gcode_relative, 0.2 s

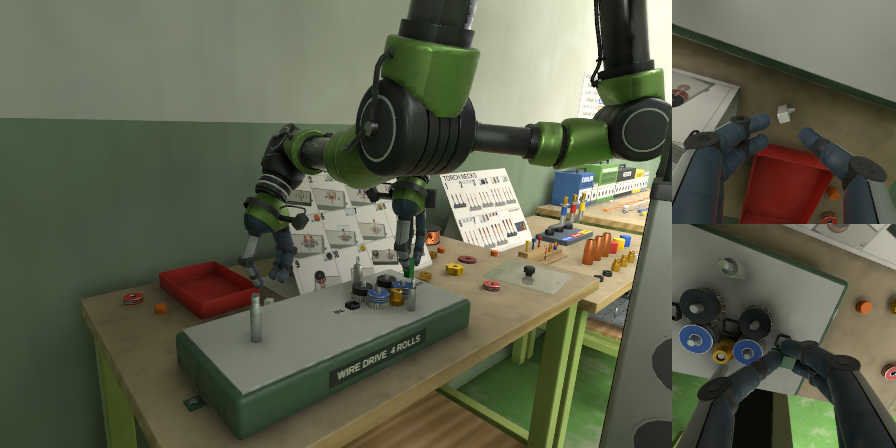R 278 -52 117, -1 -6 -100, 20 -98 6, 3, tips 0 -10 145, 12 6 146, -12 13 147. L 469 116 82, 0 0 -100, -1 100 0, 29, tips 0 23 145, 12 -22 146, -12 -23 146. Base. Camera -65 609 360, 59 -77 -24, -79 -62 3

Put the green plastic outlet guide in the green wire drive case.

T1 G91 G1 X-0.2 Y-0.1 Z-1.2 A-0.2 B0.0 C0.0 S0.0
T1 M100 (thumb) 0.0 -2.8 1.9
T1 M100 (index) 0.0 2.4 0.4
T1 M100 (middle) 0.0 1.9 0.9
T2 G91 G1 X0.0 Y0.0 Z0.0 A0.0 B0.0 C0.0 S29.0
